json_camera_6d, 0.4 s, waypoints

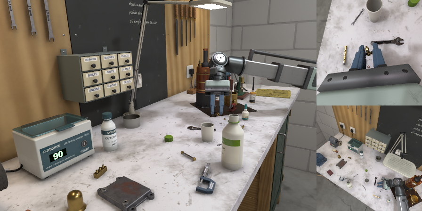R 230 20 905, -11 93 -34, -97 -3 24, 21. Camera 1244, -4 -96 -27
{"arm": {"position": [0.230, 0.020, 0.905], "rotation": [-0.215, -0.357, -0.909, -0.971, -0.025, 0.240], "gripper": 0.021}}

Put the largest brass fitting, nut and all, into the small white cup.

{"arm": {"position": [0.187, 0.008, 0.825], "rotation": [-0.235, -0.356, -0.904, -0.964, -0.032, 0.263], "gripper": 0.019}}
